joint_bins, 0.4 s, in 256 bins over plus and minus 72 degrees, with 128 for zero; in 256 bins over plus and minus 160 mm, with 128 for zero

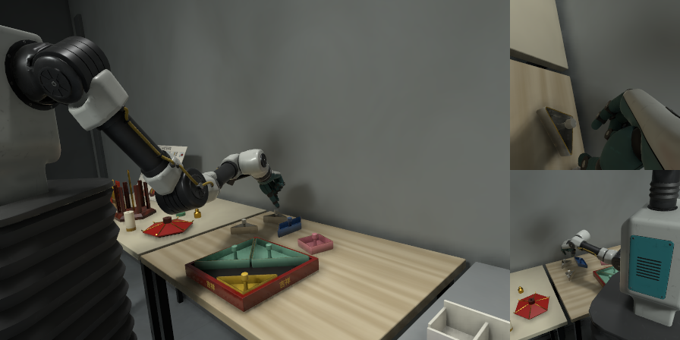R joints 28 17 69 8 -47 -21, 626 -411 88, 22 -34 -91, 97 19 16, 22, tips 15 21 124, 15 72 126, 7 43 74, -10 40 66, -21 39 60. Torso joints 377. Base. Camera -516 -646 408, 95 25 -17, 24 -97 -9

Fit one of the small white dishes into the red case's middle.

138 122 108 115 137 138 57 128 128 128 128 128 128 128 128 128 128 128 128 128 128 128 128 128 128 128
